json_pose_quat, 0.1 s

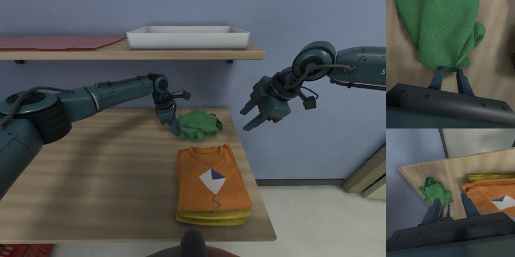R 494 -164 944, 33 34 -88, -94 1 -35, 49. L 619 74 815, 11 -22 -97, -99 1 -11, 30. Base. Head 0 38. Camera 116 0 1204, 79 0 -62, 0 -100 0
{"right": {"position": [0.494, -0.164, 0.944], "rotation": [0.244, -0.704, 0.667, -0.004], "gripper": 0.049}, "left": {"position": [0.619, 0.074, 0.815], "rotation": [0.038, 0.695, -0.709, 0.117], "gripper": 0.030}, "base": [0.000, 0.000, 0.000], "head": [-0.002, 0.663]}

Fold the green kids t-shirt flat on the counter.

{"left": {"position": [0.619, 0.074, 0.814], "rotation": [0.035, 0.698, -0.706, 0.111]}, "head": [-0.002, 0.662]}
